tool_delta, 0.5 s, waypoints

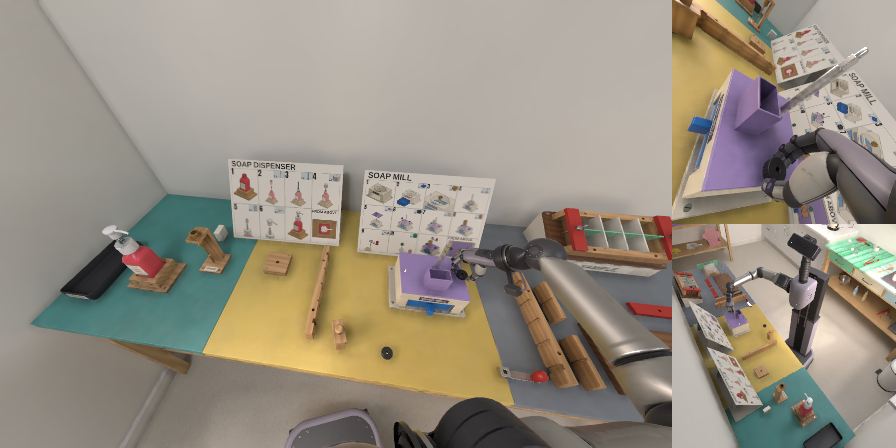R 362 560 345, 0 100 0, -67 0 74, 22, tips 13 22 104, 20 56 105, 5 55 105, -8 36 47. Base. Head -12 46. Camera 681, 0 72 70, 100 0 0

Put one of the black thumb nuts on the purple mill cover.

R500500500500500500519t500488500i500513500m500514500r500499503 B500500500 E503499
